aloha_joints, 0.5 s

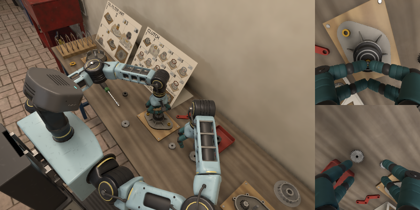R joints 144 70 -121 112 -67 103 97, 395 -318 140, 0 0 -100, -55 84 0, 55, tips 18 -36 131, 19 35 131, -19 35 131, -19 -35 131. L joints 101 -1 -88 68 -80 96 -144, 470 -74 67, 0 0 -100, -83 56 0, 1, tips 19 9 108, 19 -8 108, -19 -6 108, -19 7 109. Torso joints 568. Base. Camera -21 -451 850, 51 40 -76, 66 -75 5
[1.767, -0.023, -1.528, 1.181, -1.401, 1.678, -2.515, 0.01, 0.019, 0.009, 0.108, 0.019, -0.008, 0.108, -0.019, -0.006, 0.108, -0.019, 0.007, 0.109, 2.515, 1.218, -2.108, 1.957, -1.164, 1.793, 1.690, 0.49, 0.018, -0.036, 0.131, 0.019, 0.035, 0.131, -0.019, 0.035, 0.131, -0.019, -0.035, 0.131, 0.568, 0.000, 0.000, 0.000]

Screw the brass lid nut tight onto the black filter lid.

[1.831, 0.012, -1.598, 1.294, -1.315, 1.617, -1.322, 0.11, 0.019, 0.014, 0.109, 0.019, -0.014, 0.109, -0.019, -0.013, 0.108, -0.019, 0.013, 0.108, 2.516, 1.219, -2.107, 1.957, -1.163, 1.795, 1.690, 0.49, 0.018, -0.036, 0.131, 0.019, 0.035, 0.131, -0.019, 0.036, 0.131, -0.019, -0.036, 0.131, 0.568, 0.000, 0.000, 0.000]
